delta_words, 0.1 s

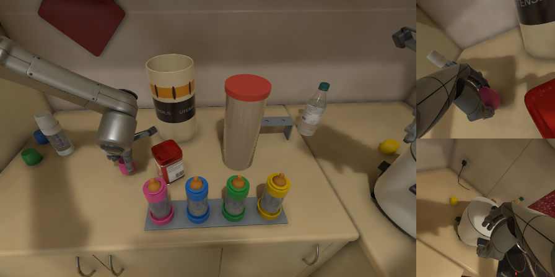R 431 263 301, 0 100 0, 100 0 10, 49, tips 13 18 134, 26 84 135, 7 84 135, -11 44 71. L -268 501 434, 0 100 0, 67 0 -74, 42, tips 14 -20 134, 26 -78 135, 7 -78 135, -11 -44 65. Base. Head 10 42. Camera 545, 0 67 74, 100 0 0

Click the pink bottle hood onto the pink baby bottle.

R right 0 tipaway 0 close 1t500500500i500500500r500500500 L right 6 up 28 near 17 ccw 11 close 15t502478495i498510498m500512497r500499497 B500500500
